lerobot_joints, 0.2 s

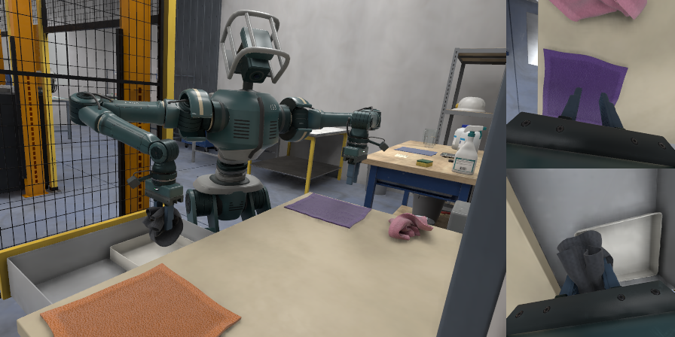R joints 61 95 -80 135 -102 74 -73, 274 -362 184, 1 0 -100, -91 -42 -1, 32. L joints 102 71 -97 128 -84 91 -98, 347 274 293, 0 0 -100, 42 -91 0, 33. Torso joints 377. Base. Camera 1120 -565 568, -85 48 -24, 47 88 8
{"right_j1.pos": 61.1, "right_j2.pos": 95.2, "right_j3.pos": -80.5, "right_j4.pos": 134.9, "right_j5.pos": -102.1, "right_j6.pos": 74.2, "right_j7.pos": -73.2, "right_grip.pos": 29, "left_j1.pos": 102.2, "left_j2.pos": 70.9, "left_j3.pos": -96.6, "left_j4.pos": 128.4, "left_j5.pos": -84.1, "left_j6.pos": 91.4, "left_j7.pos": -97.7, "left_grip.pos": 30, "t1.pos": 377.3, "forward.pos": 0.0, "left.pos": 0.0, "turn_left.pos": 0.0}

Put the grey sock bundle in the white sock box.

{"right_j1.pos": 57.0, "right_j2.pos": 98.3, "right_j3.pos": -84.6, "right_j4.pos": 136.2, "right_j5.pos": -107.4, "right_j6.pos": 67.7, "right_j7.pos": -73.2, "right_grip.pos": 28, "left_j1.pos": 102.2, "left_j2.pos": 70.9, "left_j3.pos": -96.6, "left_j4.pos": 128.4, "left_j5.pos": -84.1, "left_j6.pos": 91.4, "left_j7.pos": -97.7, "left_grip.pos": 30, "t1.pos": 377.3, "forward.pos": 0.0, "left.pos": 0.0, "turn_left.pos": 0.0}
